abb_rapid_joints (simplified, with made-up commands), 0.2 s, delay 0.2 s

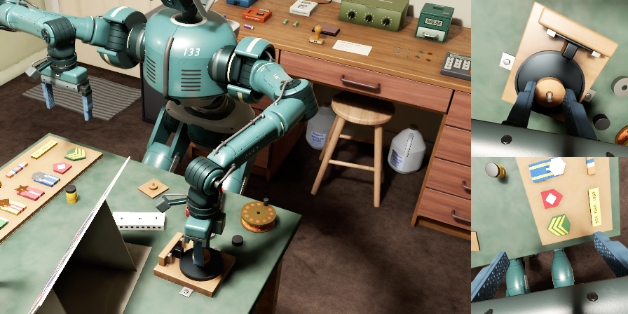R joints 115 42 -91 110 -67 98 -110, 390 -147 961, 0 0 -100, 0 -100 0, 110. L joints 111 41 -124 67 113 -78 121, 571 338 837, 1 -1 -100, -98 -21 -1, 35. Torso joints 242. Base. Camera 1350 741 1707, -75 -33 -57, -43 90 5
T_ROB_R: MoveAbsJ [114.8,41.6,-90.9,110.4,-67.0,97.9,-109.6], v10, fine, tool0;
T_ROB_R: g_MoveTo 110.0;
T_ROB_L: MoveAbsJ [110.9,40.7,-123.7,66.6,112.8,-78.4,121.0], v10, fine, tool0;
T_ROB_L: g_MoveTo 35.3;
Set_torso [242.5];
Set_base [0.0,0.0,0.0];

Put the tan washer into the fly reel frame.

T_ROB_L: MoveAbsJ [109.8,40.8,-123.7,66.7,112.4,-77.3,121.1], v40, fine, tool0;
T_ROB_L: g_MoveTo 28.4;
Set_base [-0.2,0.0,0.0];
